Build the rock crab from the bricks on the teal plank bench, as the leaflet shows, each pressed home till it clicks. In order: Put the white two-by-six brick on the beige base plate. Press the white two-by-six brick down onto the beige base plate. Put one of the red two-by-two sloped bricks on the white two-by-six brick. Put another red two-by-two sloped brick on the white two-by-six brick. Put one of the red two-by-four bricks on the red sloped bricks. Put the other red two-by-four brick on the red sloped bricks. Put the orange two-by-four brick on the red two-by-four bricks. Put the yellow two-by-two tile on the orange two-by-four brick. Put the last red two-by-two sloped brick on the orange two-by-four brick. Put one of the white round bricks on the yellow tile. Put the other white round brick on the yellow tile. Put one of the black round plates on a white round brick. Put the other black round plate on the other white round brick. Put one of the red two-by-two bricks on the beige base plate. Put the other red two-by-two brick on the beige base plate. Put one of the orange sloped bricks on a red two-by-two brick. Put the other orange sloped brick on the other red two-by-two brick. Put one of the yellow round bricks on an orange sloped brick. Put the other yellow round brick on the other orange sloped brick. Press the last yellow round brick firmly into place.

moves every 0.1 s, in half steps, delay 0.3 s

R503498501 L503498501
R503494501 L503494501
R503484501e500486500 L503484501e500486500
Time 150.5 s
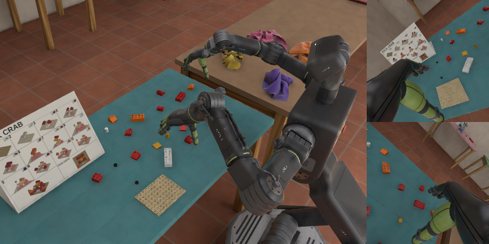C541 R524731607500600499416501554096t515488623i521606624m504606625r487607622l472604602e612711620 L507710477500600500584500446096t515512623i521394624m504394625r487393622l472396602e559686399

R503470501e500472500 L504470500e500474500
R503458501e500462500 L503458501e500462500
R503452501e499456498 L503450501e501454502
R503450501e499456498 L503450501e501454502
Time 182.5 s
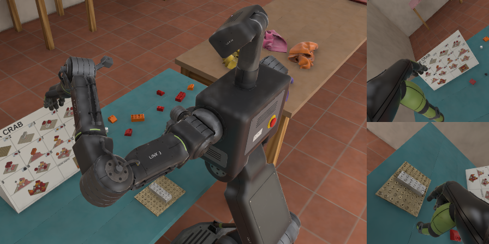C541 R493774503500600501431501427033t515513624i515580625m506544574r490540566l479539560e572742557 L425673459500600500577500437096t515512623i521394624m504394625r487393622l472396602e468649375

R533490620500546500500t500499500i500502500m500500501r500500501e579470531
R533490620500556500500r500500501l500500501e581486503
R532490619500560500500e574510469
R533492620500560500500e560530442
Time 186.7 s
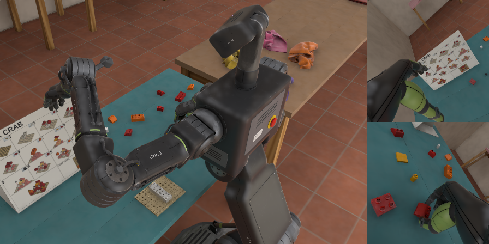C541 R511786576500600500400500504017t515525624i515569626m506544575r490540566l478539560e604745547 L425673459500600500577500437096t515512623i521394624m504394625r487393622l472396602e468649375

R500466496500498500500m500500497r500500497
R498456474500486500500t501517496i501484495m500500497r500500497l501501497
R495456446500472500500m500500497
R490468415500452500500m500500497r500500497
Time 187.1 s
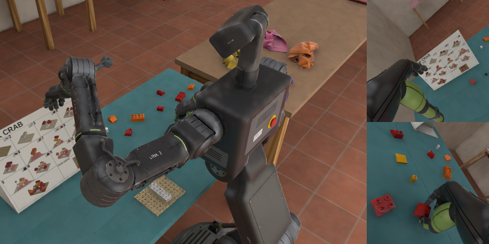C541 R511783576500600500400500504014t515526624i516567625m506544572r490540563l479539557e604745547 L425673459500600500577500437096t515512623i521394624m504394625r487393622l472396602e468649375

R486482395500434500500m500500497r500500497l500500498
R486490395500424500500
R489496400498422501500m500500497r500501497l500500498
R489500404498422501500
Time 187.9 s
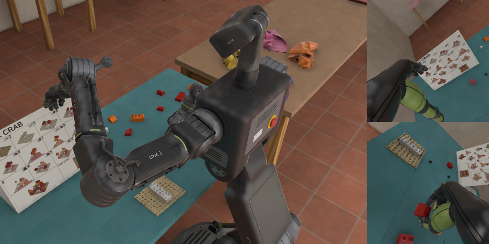C541 R506775539498600501433500426014t515526624i515567625m507544565r490541557l479540552e595743555 L425673459500600500577500437096t515512623i521394624m504394625r487393622l472396602e468649375

R490500411498424501500
R489498409498424501500
R488496407498422501500e394478492
R487496401500422500500e382456503
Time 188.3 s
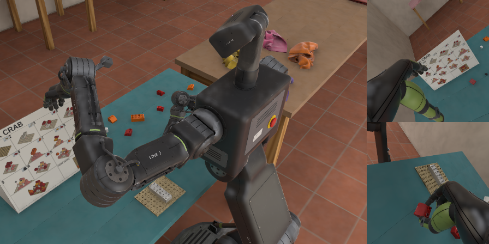C541 R503775517498600499493499400015t515526624i515567625m507545563r490542556l478541551e573743556 L425673459500600500577500437096t515512623i521394624m504394625r487393622l472396602e468649375

R489500400500426500500e379450488
R488500403498434501500e386452467
R489498409498444501500e401456452
R493496429498460501500e425462455
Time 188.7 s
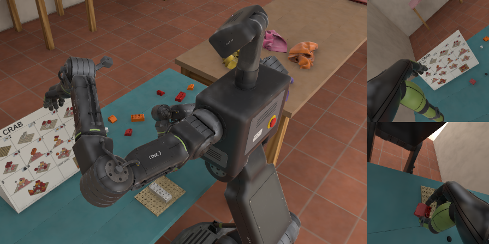C541 R500775499498600499543500410015t515526624i515567625m507545563r490542556l478541551e555738555 L425673459500600499577500437096t515512623i521394624m504394625r487393622l472396602e468649375

R497498454498476501500e450470469
R501498479498490501500e475484486
hold
R503498501
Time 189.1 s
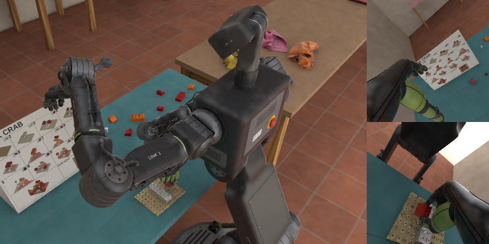C541 R497775481499600498573499432015t515526624i515567625m507545563r490542556l478541551e534728547 L425673459500600500577500437096t515512623i521394624m504394625r487393622l472396602e468649375

hold
hold
R504504498502500499500
R504510500504500498500e492492497
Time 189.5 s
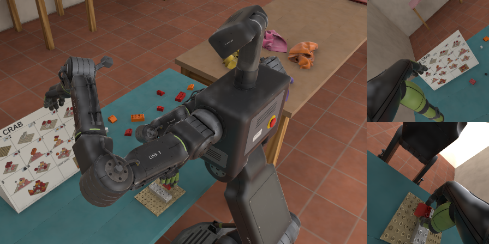C541 R497775480498600497575499434015t515526624i515567625m507545563r490542556l478541551e531726545 L425673459500600499577500437096t515512623i521394624m504394625r487393622l472396602e468648376

R504518500e489490501
R504522500e493494499
R504520500
R503514501501500502500
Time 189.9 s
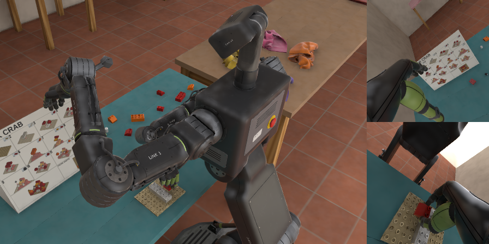C541 R498778479499600498575499434015t515526624i515567625m507545563r490542556l478541551e530725545 L425673459500600500577500437096t515512623i521394624m504394625r487393622l472396602e468649376

R502510499
R501508497
R501508497
R502506499
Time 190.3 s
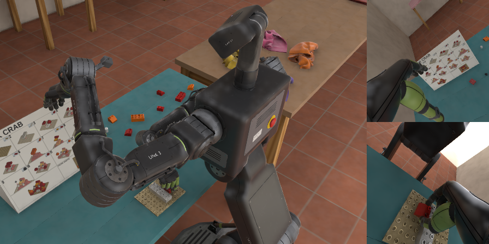C541 R498781479499600499575500434015t515526624i515567625m507545563r490542556l478541551e530726545 L425673459500600500577500437096t515512623i521394624m504394625r487393622l472396602e468649376

R503502501
hold
hold
R503504501t501520494i503481494r500501499l500501500
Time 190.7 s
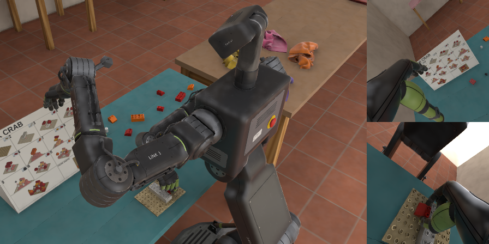C541 R497783479499600499575500434015t515526624i515567625m507545563r490542556l478541551e530726544 L425673459500600500577500437096t515512623i521394624m504394625r487393622l472396602e468649376

R501512502t501521494
R501516502i503480494
R502514504
R502512504
hold
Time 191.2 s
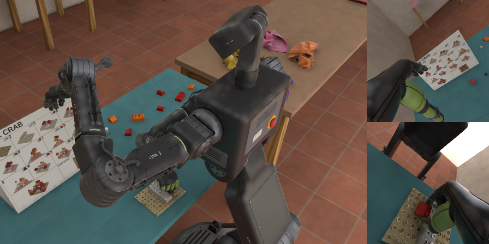C541 R497784479499600499575500434014t515526624i515567625m507545563r490543556l478542551e530726544 L425673459500600500577500437096t515512623i521394624m504394625r487393622l472396602e468649376

hold
hold
R502498499500500500500t501510498i502490498
Rt499500500i500499500
Rt500498500i500502500
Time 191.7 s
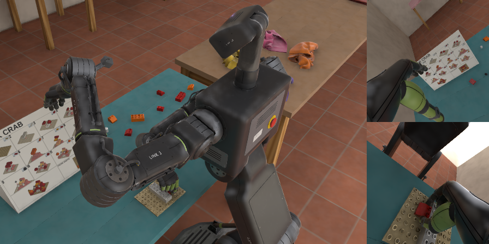C541 R497784479499600499575500434014t515526624i515567625m507545563r490543556l478542551e530726544 L425673459500600500577500437096t515512623i521394624m504394625r487393622l472396602e468649376

Rt500496500i500504500
Rt500495500i500506500m500499503r500499502l500499501
Rt500495500m500499506r500498506l501498505
Rt500497500m500500507r500498506l500499503
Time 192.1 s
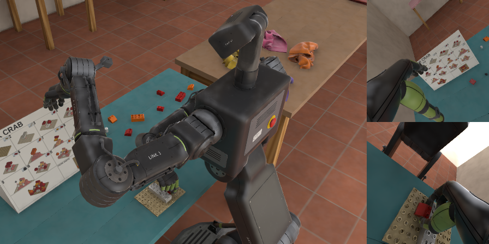C541 R497784479499600499575500434019t515524624i515570625m507545563r490543556l478542551e530726544 L425673459500600500577500437096t515512623i521394624m504394625r487393622l472396602e468649376

Rm500500506r500498504l501498505
Rm500500506r500500504l501499504
hold
Rr500501503
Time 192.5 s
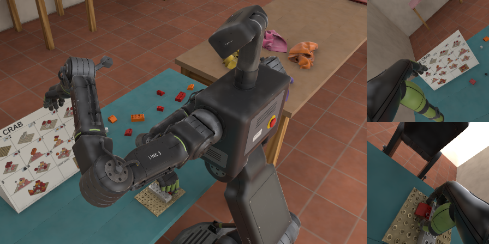C541 R497784479499600499575500434025t515519624i515574625m507544569r490540561l478540555e530726544 L425673459500600500577500437096t515512623i521394624m504394625r487393622l472396602e468649376

Rr500500502l500500502
R504498503l500500501
hold
Lm500501500
Li498500500m500515500r500508501l500501501
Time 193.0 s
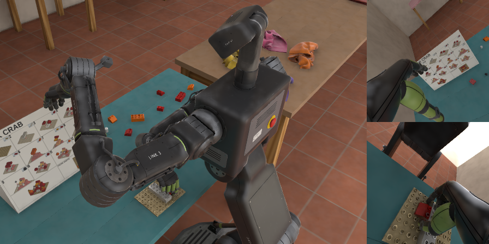C541 R497784479499600499575500434025t515519624i515575625m507544574r490540566l479539559e530726544 L425673459500600500577500437096t515512623i521394624m504394625r487393622l472396602e468649376

R502498499 Li496500500m500547485r500538496l502520507
Li495500500m501555465r502563471l505552498
Lm502542453r502554450l507563471
Li498500500m502518464r502527451l505542452
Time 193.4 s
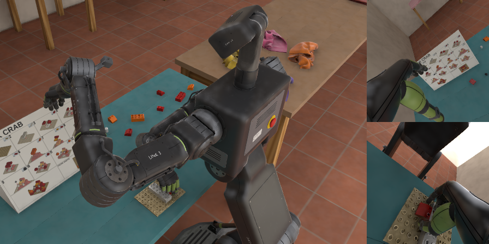C541 R497784479499600499575500434025t515519624i515575625m507544574r490540566l479539559e530726544 L425673459500600500577500437096t515512623i521394624m504398625r487395622l472396602e468649376

Lr501505473l502514464
Ll500500482
Lr501500498l500499495
R505492506500502500500 Lr500500498
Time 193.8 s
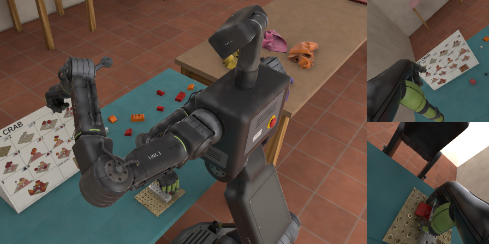C541 R497784479499600499575500434025t515519624i515575625m507544574r490540566l479539559e530726544 L425673459500600500577500437072t515512623i516396624m506455580r489460576l479462578e468649376

R509484518500506500500 Ll501499499
R517472536500512500500 Ll501500499
R524458555500520500500
R531444569500528500500
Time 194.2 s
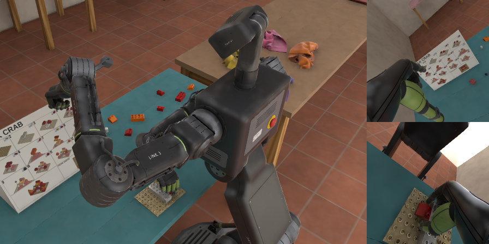C541 R498784479499600499575500434025t515519624i515575625m507544574r490540566l479539559e531726545 L425673459500600500577500437072t515512623i516395624m506457575r490460567l478461561e468649376

R535436581500536500500
R539432588500542500500
R540430590500546500500
R540430590499550498500
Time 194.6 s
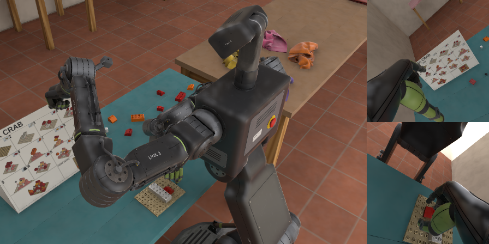C541 R502775491499600499564500423025t515519624i515575625m507544574r490540566l479539559e538725559 L425673459500600500577500437072t515512623i516395624m506457575r490460566l479461560e468649376

R538430591501552497500
R538430591501554497500
R538430591500556500500
R540430590500556500500
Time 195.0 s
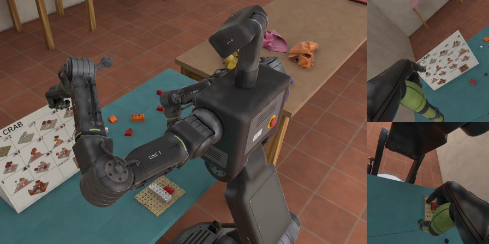C541 R510760510498600499535500406025t515519624i515575625m507544574r490540566l479539559e557720578 L425673459500600500577500437072t515512623i516395624m506457575r490460566l479461560e468649375

R540430590499556498500
R538428591499556498500
R538430591499554498500
R538430591499552498500
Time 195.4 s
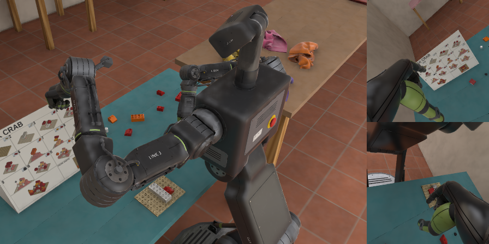C541 R518745530498600500494500400025t515519624i515575625m507544574r490540566l479539559e581709591 L425673459500600500577500437072t515512623i516395624m506457575r490460566l479461560e468649375

R538430591500550500500
R538430591500548500500
R538430591499546498500
R536434583499540498500
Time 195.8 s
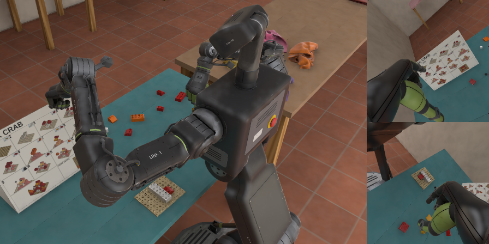C541 R527728552499600500450500413025t515519624i515575625m507544574r490540566l479539559e611689593 L425673459500600500577500437072t515512623i516395624m506457575r490460566l479461560e468649375

R531442574500532500500
R526454559502522499500
R518466543502514499500
R510480524500508500500
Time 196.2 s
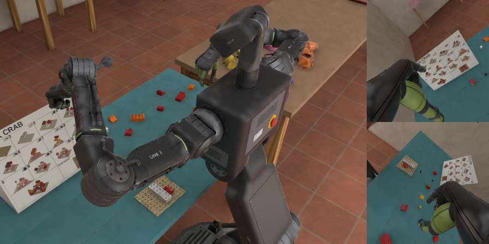C541 R535715569500600500427500432025t515519624i515575625m507544574r490540566l479539559e624678589 L425673459500600500577500437072t515512623i516395624m506457575r490460566l479461560e468649375

R505492509
hold
hold
hold
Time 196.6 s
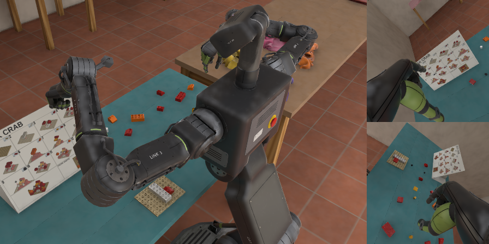C541 R539707579500600500419500442025t515519624i515575625m507544574r490540566l479539559e629673586 L425673459500600500577500437072t515512623i516395624m506457575r490460566l479461560e468649375

hold
R501500497
hold
R499500498
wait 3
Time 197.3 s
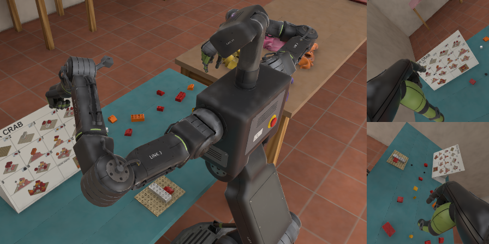C541 R539707579500600500419500442025t515519624i515575625m507544574r490540566l479539559e629673586 L425673459500600500577500437072t515512623i516395624m506457575r490460566l479461560e468649375

L501500497
L499502494502502499500
L497506490501506497500e499516494
L496510488503508496500e501520493
L496516488502510495500e496530493
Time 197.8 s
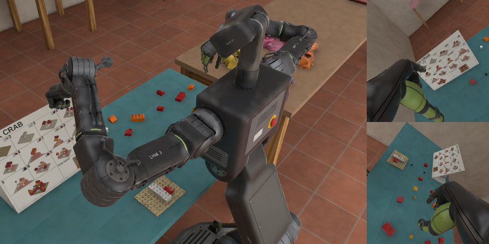C541 R538707579500600500419500442025t515519624i515575625m507544574r490540566l479539559e629673586 L425673459500600500577500437072t515512623i516395624m506457575r490460566l479461560e468649375

L496520488503514494500e493540495
R502498499 L496524493503520494500e491544496
L498528501504524495500e486544503
L500530509504528495500e480550506
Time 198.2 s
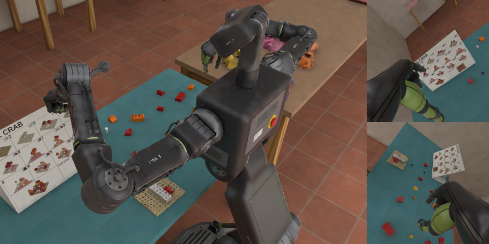C541 R538707579500600500419500442025t515519624i515575625m507544574r490540566l479539559e629673586 L424676457503600501574498432072t515512623i516395624m506457575r490460566l479461560e467655374

L503528519504532495500e474550516
L506528529504536498500e469546523
L508526537503538501500e467540528
L510520542504540503500e463532533
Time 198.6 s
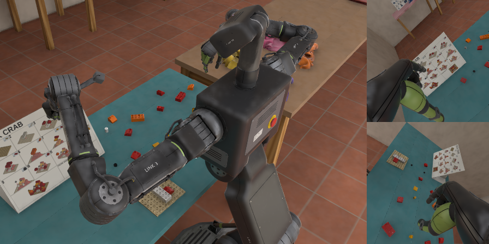C541 R538707579500600500419500442025t515519624i515575625m507544574r490540566l479539559e629673586 L424683458508600504558498418072t515512623i516395624m506457575r490460566l479461560e463668375

L512514545502542504500e462524535
L515512546501542506500e463518542
L515506546500538509500e467508540
L517504541499534507500e474500532
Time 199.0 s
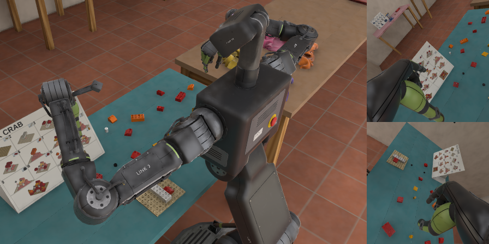C541 R538707579500600500419500442025t515519624i515575625m507544574r490540566l479539559e629672586 L425688465509600503535500406072t515512623i516395624m506457575r490460566l479461560e457674380

L516500535499530507500e477496530
L512498528499524507500e482498525
L510498520499518507500e486496521
L506498512500512504500e491498514
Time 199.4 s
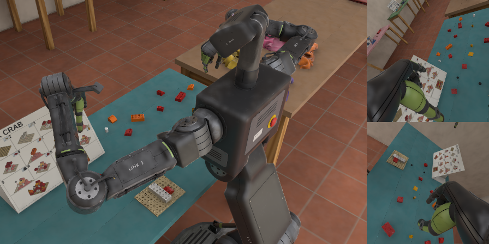C541 R538707579500600500419500442025t515519624i515575625m507544574r490540566l479539559e629673586 L428690475505600501506501400072t515512623i516395624m506457575r490460566l479461560e450676389

Le495496507
L503498501
L502498499500500500500
hold
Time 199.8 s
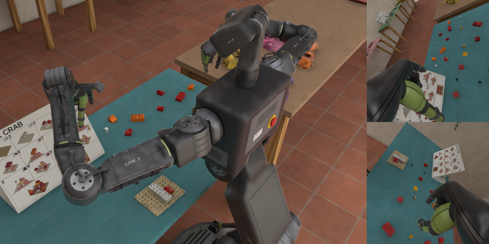C541 R538707579500600500419500442025t515519624i515575625m507544574r490540566l479539559e629673586 L429690480500600500491500400072t515512623i516395624m506457575r490460566l479461560e447675394

hold
hold
hold
L503496496
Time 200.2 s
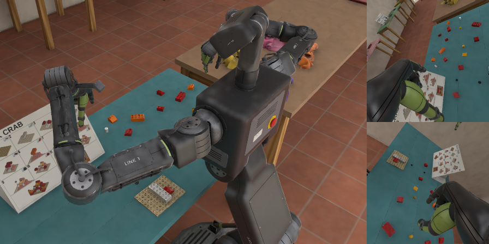C541 R538707579500600500419500442025t515519624i515575625m507544574r490540566l479539559e629674586 L429690481500600500491500400072t515512623i516395624m506457575r490460566l479461560e447675394

hold
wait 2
L505510509t500490501i500510501
L509524522t500488501i500511501
L514542540t500487501i500514501
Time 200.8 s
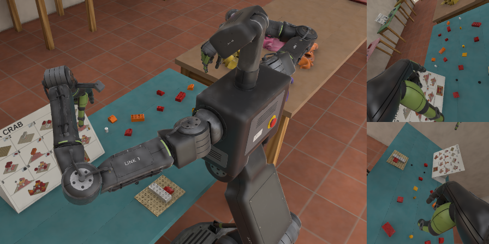C541 R538707579500600500419500442025t515519624i515575625m507544574r490540566l479539559e629674586 L430690480500600500491500400072t515512623i516395624m506457575r490460566l479461560e447675394

L515556555t500488500i500513500
L516570570t500487500i500514500
L519578580t500488500i500512500
L522582581t500494500i500505500m500500499
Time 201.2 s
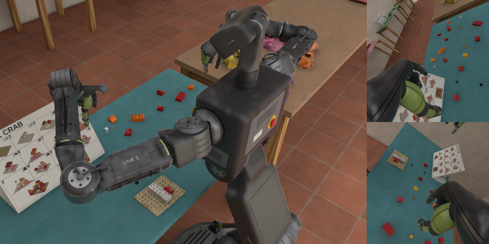C541 R538707579500600500419500442025t515519624i515575625m507544574r490540566l479539559e629674586 L431697487500600500491500400052t515499624i516408625m506457575r490460566l479461560e446677396

L522584581503500501500t501480497i501519497m500500497r500499498l500499498
L520582582t500497500i500501500m500500499r500499500l500499500
L520582582t500496500i500504500
L520584582t499507501i499492501m500500502r500500501l500500501
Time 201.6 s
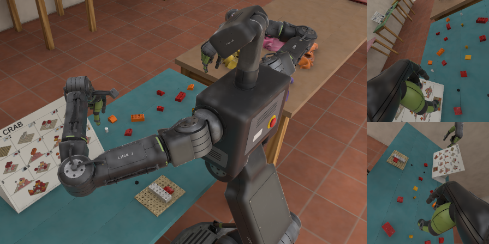C541 R538707580500600500419500442025t515519624i515575625m507544574r490540566l479539559e629674586 L436718507500600500491500400028t515484624i516425625m506457574r490460566l479461559e440686411

L518584583m500500501
L518584583t500503500
L520584582
L517584581
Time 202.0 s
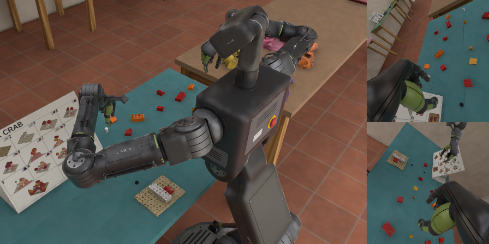C541 R538707580500600500419500442025t515519624i515575625m507544574r490540566l479539559e629674586 L440736525500600500490500400027t515483624i515424625m506457574r490460566l478460560e439696427

L517582581e523536583
L517584581e528532585
L517582581
L515576573
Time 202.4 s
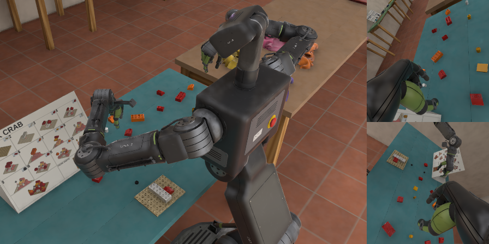C541 R539707580500600500419500442025t515519624i515575625m507544574r490540566l479539559e629673586 L444753541500600500490500400029t515484624i515423625m506457574r490460566l478461560e441704440

L513564561
L509544543
L505528527
L502514512
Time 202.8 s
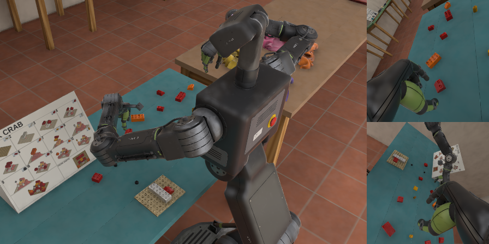C541 R539707580500600500419500442025t515519624i515575625m507544574r490540566l479539559e629673586 L448770559500600499490500400029t515484624i515423625m506457574r490460566l478461560e449711459

hold
hold
hold
hold
